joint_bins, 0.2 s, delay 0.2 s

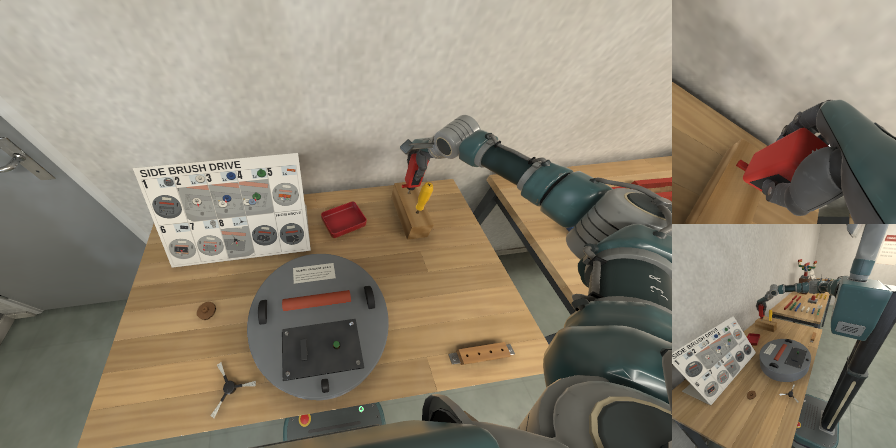R joints 68 54 -77 74 60 -46 28, 680 -334 956, 3 -3 -100, 100 0 3, 37, tips 16 21 124, 21 73 126, 4 73 125, -13 70 122, -28 68 110. Torso joints 781. Base. Camera 127 -16 1492, 58 -8 -81, -14 -99 0

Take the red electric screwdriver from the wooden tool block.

141 132 125 136 135 117 128 57 128 132 127 128 127 127 128 127 127 128 128 128 128 128 128 128 128 128 128
